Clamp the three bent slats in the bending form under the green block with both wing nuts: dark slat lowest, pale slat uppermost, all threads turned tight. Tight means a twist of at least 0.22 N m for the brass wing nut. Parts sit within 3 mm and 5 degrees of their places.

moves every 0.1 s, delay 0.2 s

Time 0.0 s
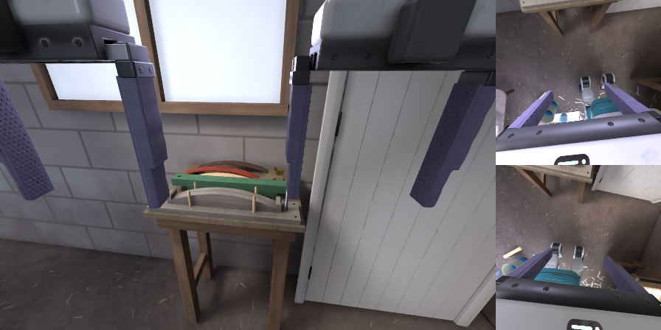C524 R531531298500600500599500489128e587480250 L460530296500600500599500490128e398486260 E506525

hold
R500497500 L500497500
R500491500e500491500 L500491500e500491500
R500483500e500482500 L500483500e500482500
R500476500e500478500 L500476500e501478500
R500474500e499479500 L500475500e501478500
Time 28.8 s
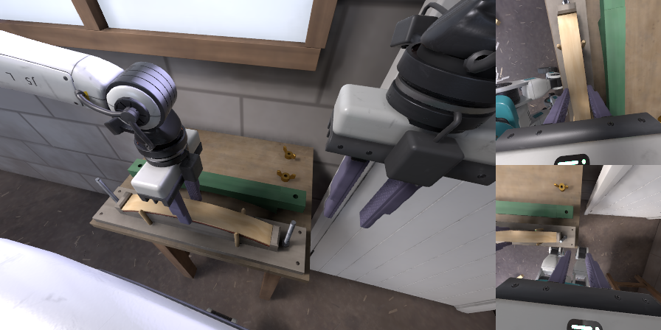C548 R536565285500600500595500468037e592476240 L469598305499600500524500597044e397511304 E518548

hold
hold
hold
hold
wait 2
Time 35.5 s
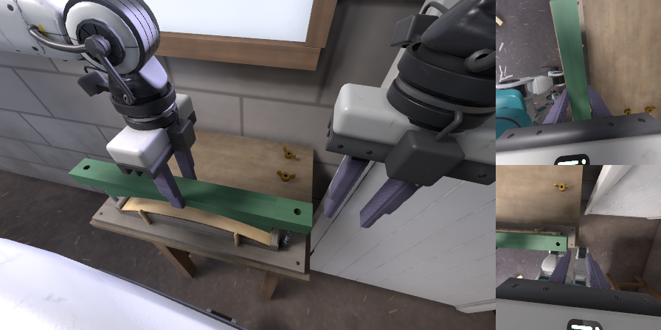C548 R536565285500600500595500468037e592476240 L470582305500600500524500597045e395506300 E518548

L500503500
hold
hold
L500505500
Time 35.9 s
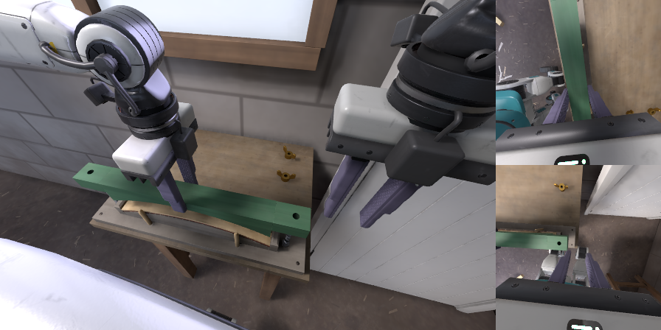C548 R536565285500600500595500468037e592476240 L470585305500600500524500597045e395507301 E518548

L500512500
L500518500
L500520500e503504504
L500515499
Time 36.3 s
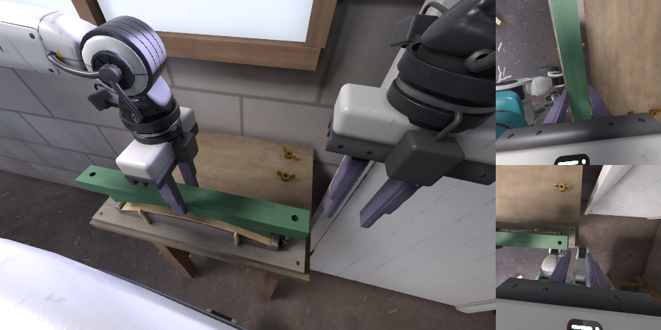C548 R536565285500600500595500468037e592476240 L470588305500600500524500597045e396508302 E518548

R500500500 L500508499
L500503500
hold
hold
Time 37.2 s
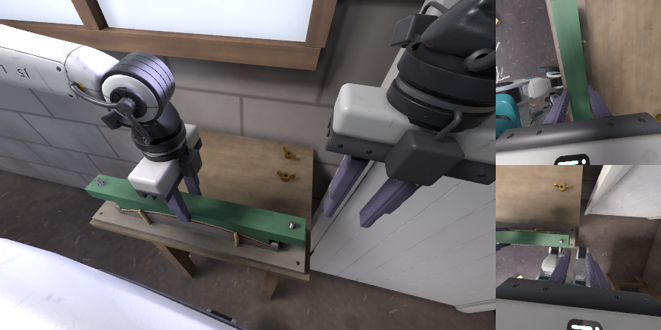C548 R536565285500600500595500468037e592476240 L470595305500600500524500597047e397510304 E518548

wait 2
L500492500
L501482501500501500482
L507472507500506500500
L516469515500514500500
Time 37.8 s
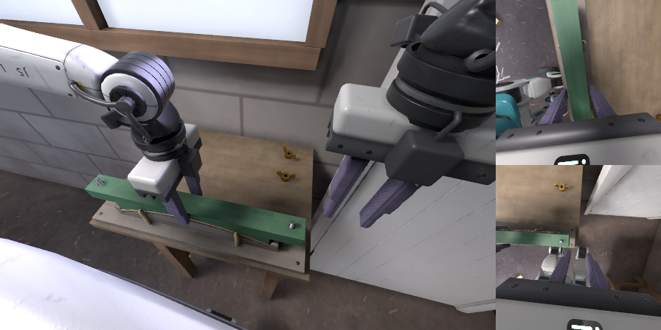C548 R536565285500600500595500468037e592476240 L470594305500600500524500597055e396510303 E518548

L530479528500526500500e529487514
L541493539500535500500e542491522
L545505543501533500500
L546512544502528500500
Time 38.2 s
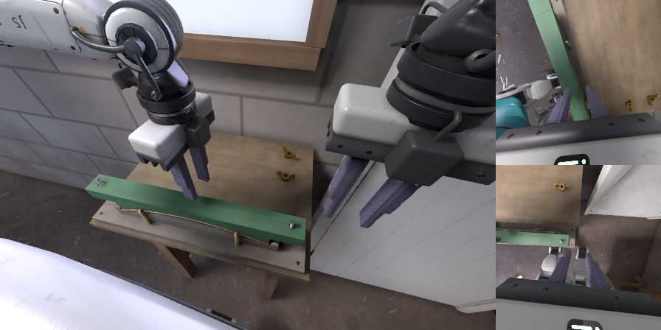C548 R536565285500600500595500468037e592476240 L477583312500600500545500590037e403505306 E518548

L546517544503522500500
L546520544503518499500
L545521544503517499500
L545521544503517499500e550518510
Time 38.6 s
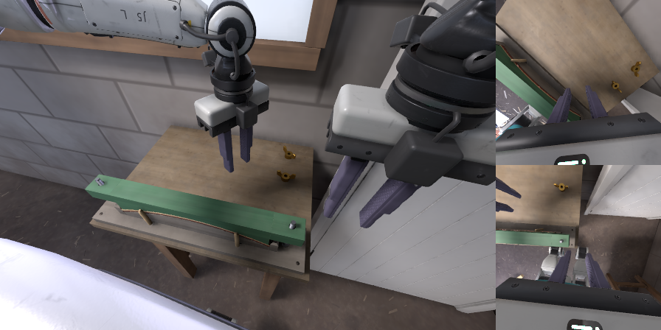C548 R536566285500600500595500468037e592476240 L497587331499600501578500563037e424507316 E518548

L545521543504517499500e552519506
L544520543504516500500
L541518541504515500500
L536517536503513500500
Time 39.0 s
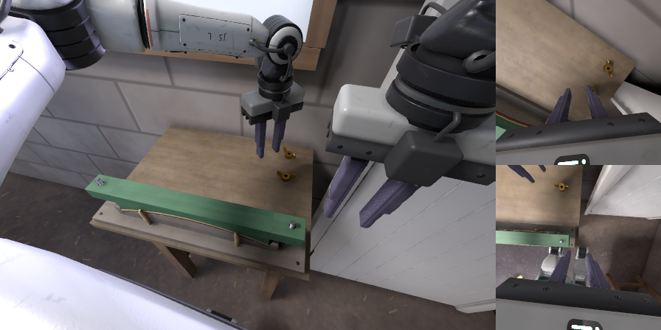C548 R536565285500600500595500468037e592476240 L516595349501600504591498541037e447516321 E518548

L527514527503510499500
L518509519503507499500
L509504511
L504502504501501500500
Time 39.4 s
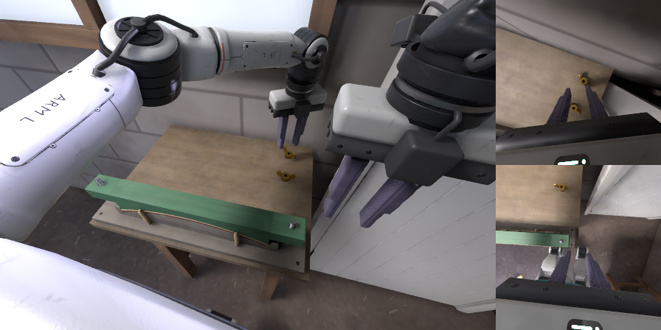C548 R536565285500600500595500468037e592476240 L532602364501600506598497522037e469527318 E518548

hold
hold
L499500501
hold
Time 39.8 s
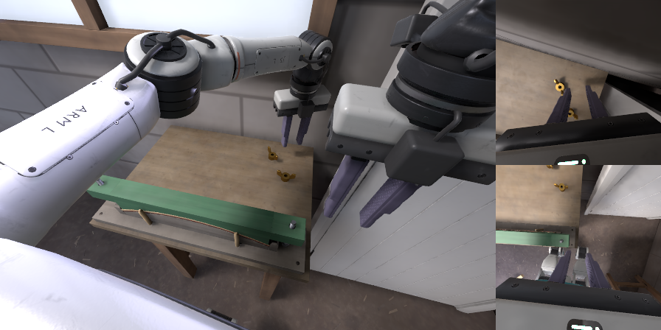C548 R536565285500600500595500468037e592476240 L534603366502600507598497518037e474529316 E518548

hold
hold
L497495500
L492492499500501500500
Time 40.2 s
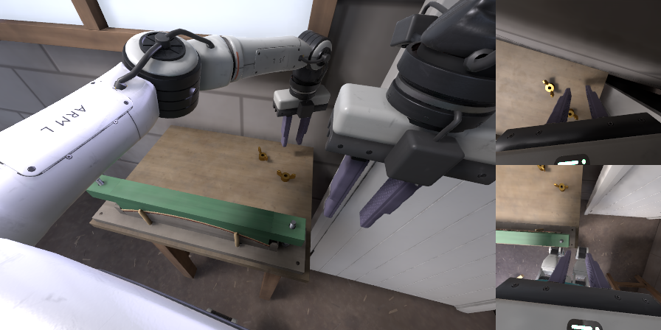C548 R536565285500600500595500468037e592476240 L534603367502600508598497519037e473529316 E518548

L480495498498504501500
L467501497496506501500
L460505497495507501500
L461505497496507501500
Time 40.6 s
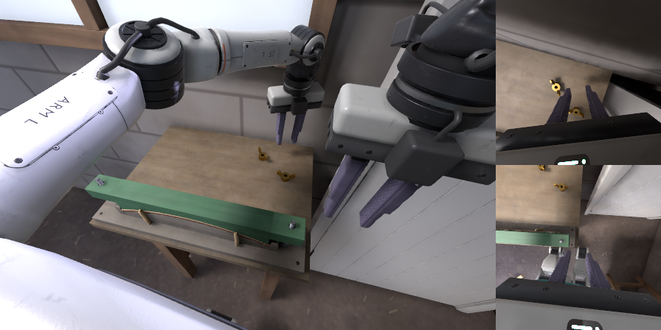C548 R536565285500600500595500468037e592476240 L530601366501600507599498516037e468527318 E518548

L472504498497506501500
L483502498498503501500
L492502498498501501500
hold
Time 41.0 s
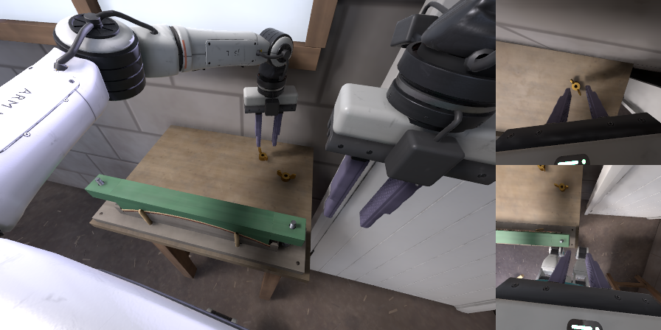C548 R536565285500600500595500468037e592476240 L514603365501600501600499506037e453526322 E518548

L500500500
hold
hold
hold
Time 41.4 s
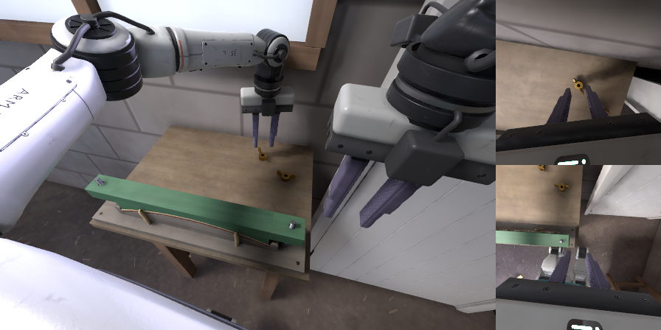C548 R536565285500600500595500468037e592476240 L512603365500600500600500505037e451526322 E518548

hold
L500507500
L501515500500499500500
L501525500
L500529500
L500524500
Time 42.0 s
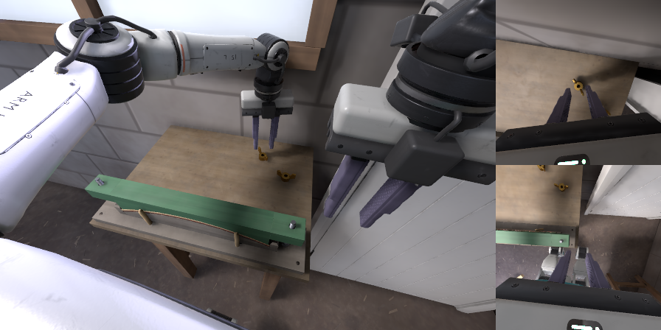C548 R536565285500600500595500468037e592476240 L513607365500600500600500506037e452528322 E518548

L500516500501500500500
L500508500
hold
hold
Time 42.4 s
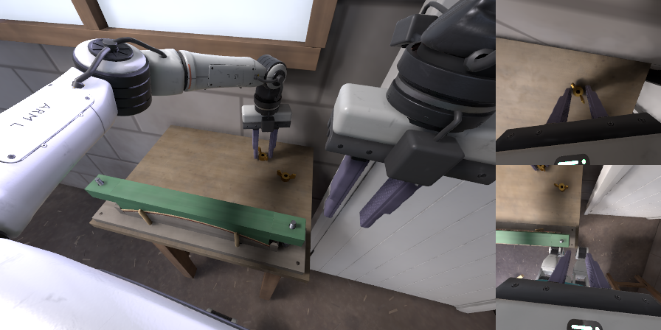C548 R536565285500600500595500468037e592476240 L513617365500600500600500506037e453533322 E518548

L500499500500500500463
hold
hold
hold
hold
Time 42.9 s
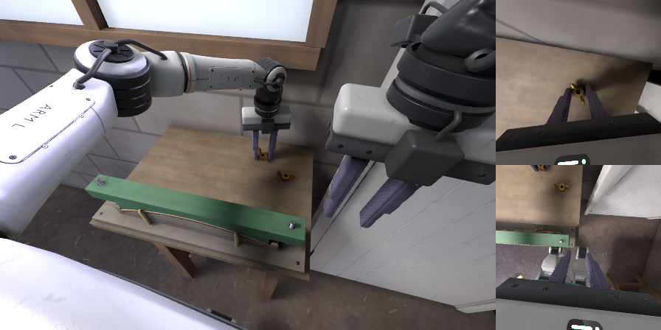C548 R536565285500600500595500468037e592476240 L513617365500600500600500506036e453533323 E518548

hold
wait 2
L500493500500498500500
L500483500500495500500e498488499
L498468499500489500500e495480499
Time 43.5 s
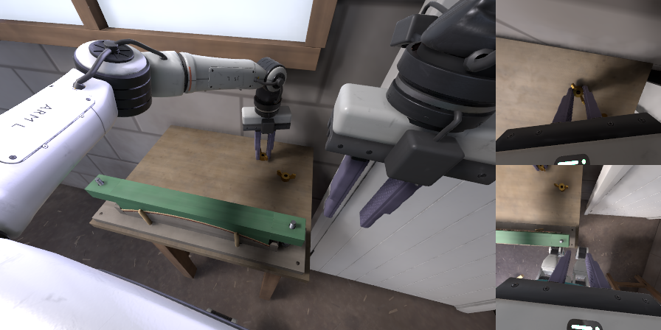C548 R536565285500600500595500468037e592476240 L513617365500600500600500506023e453533323 E518548

L492458496500484500500e488474499
L476460489500479500500e468470498
L459469480499475500500
L449478475499474500500
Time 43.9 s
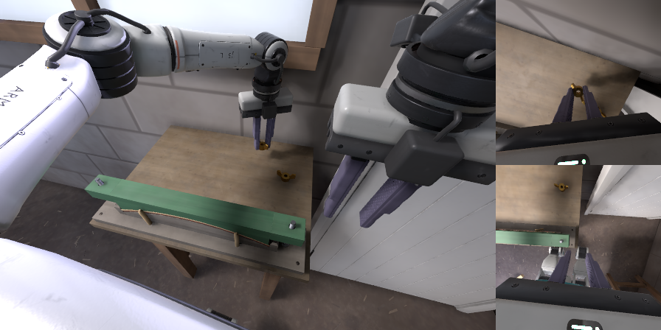C548 R536565285500600500595500468037e592476240 L510602364500600501597500525023e450525322 E518548

L446484473499475500500
L445487473499475500500
R500500501500501500500 L445487473498474500500
R499503504500505500500 L445487473498474500500
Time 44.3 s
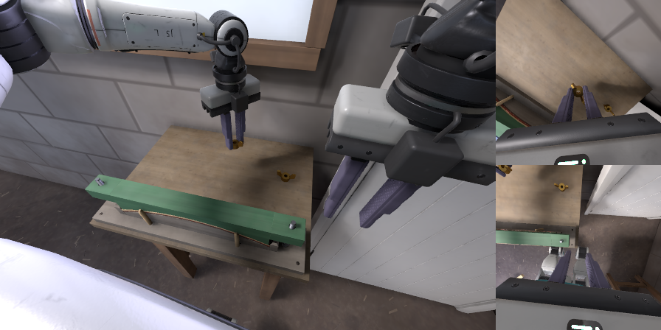C548 R536566285500600500595500468037e592476240 L488593353500600501580499560023e425515319 E518548

R499506509500510499500 L444486472499475501500
R498512517500520499500 L444486472499475501500e449502466
R497518525500530500500 L444487473499474501500e452507463
R496522532500538500500 L445488473499474501500e454515461
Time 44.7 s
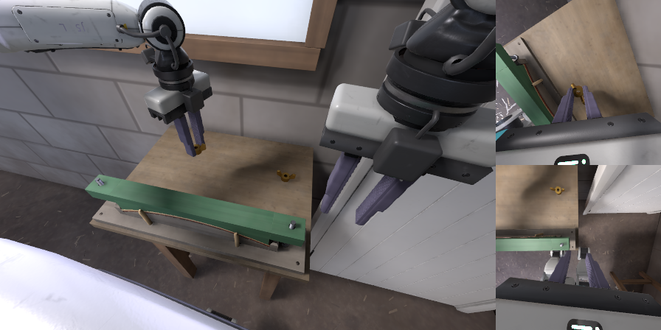C548 R535567288500600500591500458037e590476242 L464587341500600501552499586023e401514308 E518548

R496525536500542500500 L444489473499473501500
R495527539501544500500 L443493473499471501500
R495528542501545500500e482520532 L445497473499470501500
R494529546501544500500e492534538 L450500475499472501500
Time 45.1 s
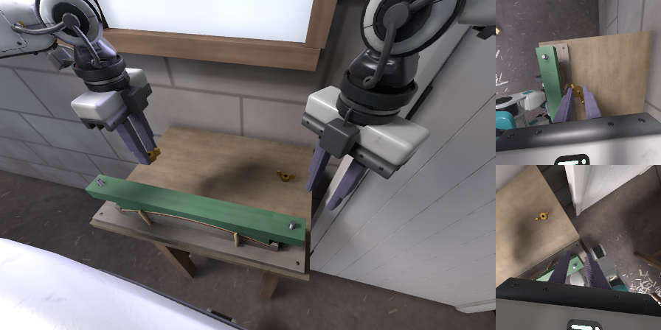C548 R534576300500600499559499419037e580477251 L444583331501600501519499598023e380520290 E518548

R494532550501544500500e494543540 L457502480499475501500
R494533552501543500500e490546538 L469502486499482501500
R494532551501542500500e487549534 L481501491499489501500
R495528545501537500500e487547527 L491500496499495501500
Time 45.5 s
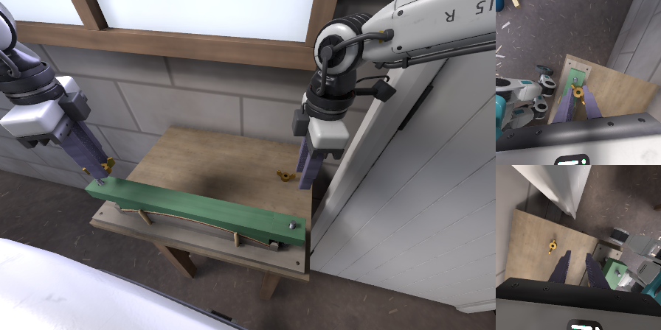C548 R531589320500600499496499400037e574490267 L422582321501600501478500597023e368537272 E518548

R496523537501530500500e486540520
R497515526502521500500e489529514 L499500500
R498509516502513500500e495520508
R500504507501506500500
